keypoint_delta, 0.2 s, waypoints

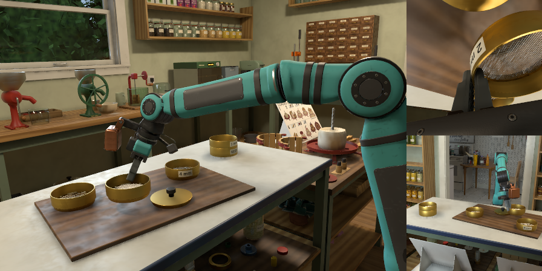R -230 341 926, -43 90 -3, 7 0 -100, 4. Camera 1283, -1 23 97, 100 4 0

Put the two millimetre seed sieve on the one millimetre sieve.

R544487545504501518496501527
